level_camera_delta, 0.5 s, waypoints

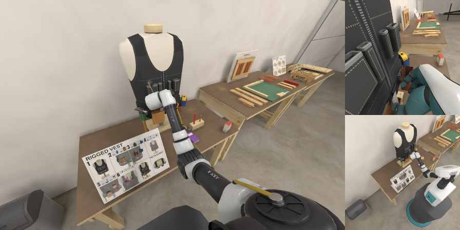R -64 428 637, -34 73 60, 88 1 48, 23, tips 15 20 124, 15 74 126, 7 43 74, -10 40 66, -21 39 60. Base. Head -25 39. Camera 802, 0 64 77, 100 0 0

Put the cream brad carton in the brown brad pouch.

R501498499499500499509t500492501i501509501m499501509r500500499l500500500 B500500500 E499500
